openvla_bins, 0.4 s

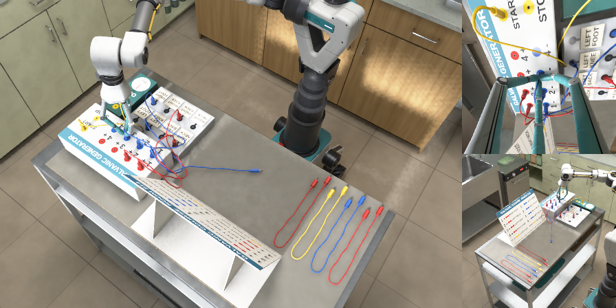R -334 -71 1264, -4 66 75, 97 -16 20, 2, tips 0 -7 200, 6 4 198, -7 4 200. Base. Camera 1157, 1 -55 -84

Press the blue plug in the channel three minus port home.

128 122 119 128 128 128 14 128 115 129 141 135 130 115 136 130 128 128 128
